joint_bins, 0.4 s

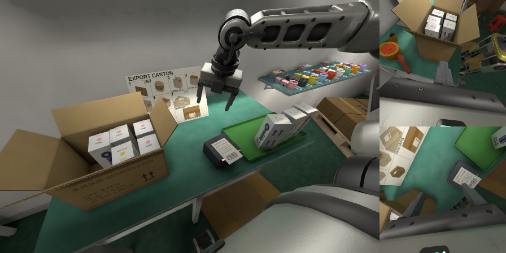R joints 130 61 -121 118 -81 80 95, 414 -268 277, 19 -2 -98, -68 -73 -11, 90. L joints 68 77 -62 71 -42 96 -89, 423 396 275, 4 -82 -58, -100 -5 0, 0. Torso joints 425. Base. Head -26 44. Camera 114 -35 522, 65 -31 -69, -43 -90 0

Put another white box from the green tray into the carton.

135 194 122 144 87 149 69 208 128 128 128 128 128 128 128 0 128 128 128 128 128 128
